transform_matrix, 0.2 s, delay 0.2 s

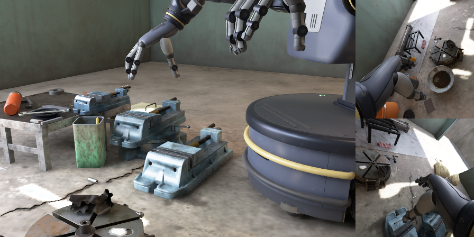R 551 -7 393, 0 0 -100, 100 0 0, 96, tips 15 -12 123, 21 106 124, 4 106 125, -13 107 122, -28 104 102. L 444 420 507, 0 0 -100, -100 0 0, 86, tips 15 4 124, 21 -96 125, 4 -98 125, -13 -98 122, -28 -99 105. Camera 688 915 553, -20 -94 -29, -98 21 0
right matrix: -0.001 1.000 0.000 0.551 1.000 0.001 -0.001 -0.007 -0.001 0.000 -1.000 0.393; gripper: 0.096; thumb: 0.015 -0.012 0.123; index: 0.021 0.106 0.124; middle: 0.004 0.106 0.125; ring: -0.013 0.107 0.122; little: -0.028 0.104 0.102
left matrix: 0.000 -1.000 -0.002 0.444 -1.000 0.000 0.000 0.420 0.000 0.002 -1.000 0.507; gripper: 0.086; thumb: 0.015 0.004 0.124; index: 0.021 -0.096 0.125; middle: 0.004 -0.098 0.125; ring: -0.013 -0.098 0.122; little: -0.028 -0.099 0.105

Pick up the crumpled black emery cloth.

right matrix: -0.001 1.000 0.000 0.551 1.000 0.001 0.000 -0.007 0.000 0.000 -1.000 0.393
left matrix: -0.009 -1.000 -0.002 0.487 -1.000 0.009 0.000 0.380 0.000 0.002 -1.000 0.469; gripper: 0.068; thumb: 0.015 -0.007 0.124; index: 0.021 -0.089 0.126; middle: 0.004 -0.091 0.125; ring: -0.013 -0.090 0.122; little: -0.028 -0.092 0.108
